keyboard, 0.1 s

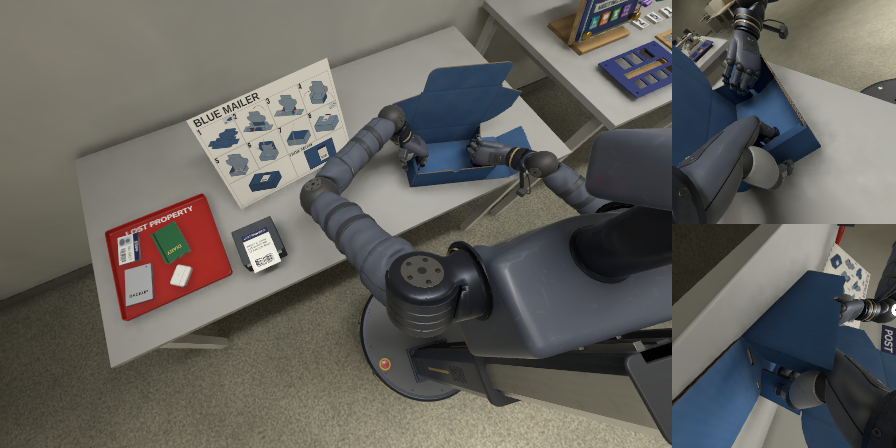R 457 839 621, -1 52 85, -99 10 -8, 0, tips 16 39 124, 22 52 126, 4 50 125, -12 48 121, -28 48 109. L 234 852 549, -8 99 -11, -99 -9 -10, 7, tips 16 -39 122, 21 -61 125, 4 -61 124, -12 -61 121, -28 -59 109. Base. Camera 880, -1 92 38, 100 1 0

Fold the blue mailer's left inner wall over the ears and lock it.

L> r1 s1 k4 q1 l5 x7 little 0 2 -1
